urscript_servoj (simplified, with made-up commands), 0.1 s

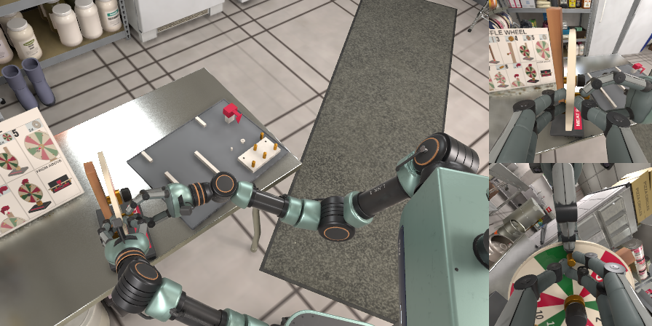R joints 23 -5 80 74 -35 -41, 732 -73 257, 82 57 7, 25 -47 85, 0, tips 0 -9 145, 12 11 147, -12 -2 143. L joints 48 -13 66 34 -72 42, 740 -35 274, 50 -70 -50, -82 -57 -2, 8, tips 0 12 145, 12 -13 147, -12 -12 147. Torso joints 762. Base. Camera 438 333 1127, 6 -58 -81, -98 -20 8
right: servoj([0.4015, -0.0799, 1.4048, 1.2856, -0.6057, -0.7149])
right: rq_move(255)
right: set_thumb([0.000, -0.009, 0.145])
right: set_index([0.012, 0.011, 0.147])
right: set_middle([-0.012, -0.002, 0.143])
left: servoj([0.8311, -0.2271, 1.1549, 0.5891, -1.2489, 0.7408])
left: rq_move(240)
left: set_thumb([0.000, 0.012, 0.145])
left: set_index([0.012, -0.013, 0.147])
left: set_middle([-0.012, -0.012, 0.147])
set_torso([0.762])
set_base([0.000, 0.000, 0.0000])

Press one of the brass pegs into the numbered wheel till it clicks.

right: servoj([0.4175, -0.0726, 1.4118, 1.2501, -0.6071, -0.5672])
right: rq_move(254)
right: set_thumb([0.000, -0.001, 0.142])
right: set_index([0.012, -0.005, 0.140])
right: set_middle([-0.012, -0.002, 0.142])
left: servoj([0.8361, -0.2207, 1.1458, 0.6008, -1.2507, 0.7473])
left: rq_move(233)
left: set_thumb([0.000, 0.014, 0.145])
left: set_index([0.012, -0.016, 0.147])
left: set_middle([-0.012, -0.015, 0.147])
